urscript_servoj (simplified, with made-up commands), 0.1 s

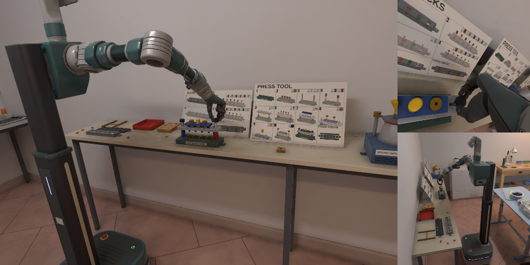R joints 70 99 -97 103 -128 37 -123, 413 -546 138, -1 -1 -100, 87 -50 0, 20, tips 14 27 124, 23 62 125, 6 63 126, -10 43 56, -22 42 51. Torso joints 770. Base. Camera -671 -995 457, 85 43 -31, 43 -90 -8
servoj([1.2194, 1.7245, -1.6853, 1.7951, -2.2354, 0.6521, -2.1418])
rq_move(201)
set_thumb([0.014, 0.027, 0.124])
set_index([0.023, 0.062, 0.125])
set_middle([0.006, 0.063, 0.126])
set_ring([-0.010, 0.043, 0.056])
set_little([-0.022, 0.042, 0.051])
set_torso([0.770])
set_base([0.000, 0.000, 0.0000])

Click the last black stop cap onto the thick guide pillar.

servoj([1.2137, 1.7145, -1.6924, 1.7842, -2.2445, 0.6416, -2.1311])
rq_move(242)
set_thumb([0.015, 0.042, 0.120])
set_index([0.022, 0.055, 0.123])
set_middle([0.006, 0.055, 0.123])
set_ring([-0.011, 0.043, 0.056])
set_base([0.000, 0.000, -0.0002])
